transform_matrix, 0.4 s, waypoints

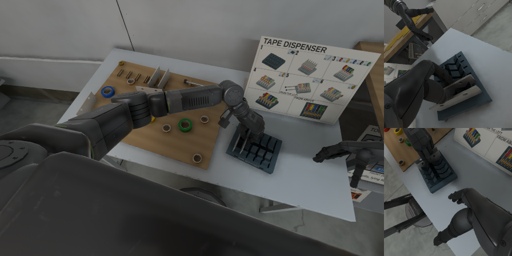R 333 -358 139, -71 27 -65, 68 53 -51, 96, tips 15 -12 123, 21 106 124, 4 106 125, -13 107 122, -28 104 102. L 400 -95 65, -5 -7 -100, 12 99 -8, 6, tips 15 -35 124, 24 -55 126, 7 -57 125, -10 -43 56, -22 -42 51. Base. Head 19 61. Camera 58 18 674, 45 16 -88, 32 -95 0
right matrix: -0.212 0.675 -0.706 0.333 0.802 0.533 0.269 -0.358 0.558 -0.510 -0.655 0.139; gripper: 0.096; thumb: 0.015 -0.012 0.123; index: 0.021 0.106 0.124; middle: 0.004 0.106 0.125; ring: -0.013 0.107 0.122; little: -0.028 0.104 0.102
left matrix: -0.992 0.116 -0.055 0.400 0.120 0.990 -0.074 -0.095 0.045 -0.080 -0.996 0.065; gripper: 0.006; thumb: 0.015 -0.035 0.124; index: 0.024 -0.055 0.126; middle: 0.007 -0.057 0.125; ring: -0.010 -0.043 0.056; little: -0.022 -0.042 0.051
base: 0.000 0.000 0.000
head: 0.326 1.062

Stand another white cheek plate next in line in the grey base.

right matrix: -0.213 0.676 -0.706 0.333 0.803 0.532 0.268 -0.358 0.557 -0.510 -0.656 0.139
left matrix: -0.992 0.115 -0.053 0.402 0.119 0.990 -0.075 -0.092 0.044 -0.081 -0.996 0.096; gripper: 0.021; thumb: 0.015 -0.029 0.124; index: 0.024 -0.065 0.125; middle: 0.007 -0.064 0.125; ring: -0.010 -0.041 0.063; little: -0.021 -0.040 0.057
